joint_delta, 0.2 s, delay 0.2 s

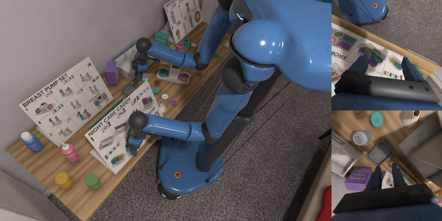R joints -10 1 113 1 -107 -16, 447 -146 198, 11 3 -99, -44 90 -2, 30. L joints 9 -8 119 0 -112 -23, 374 261 183, 0 0 -100, 25 97 0, 84. Torso joints 845. Base. Camera 296 676 1131, -3 -55 -83, -99 -11 10

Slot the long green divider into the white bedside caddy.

R496617297504546369500 L500498503500500500500 B500500500
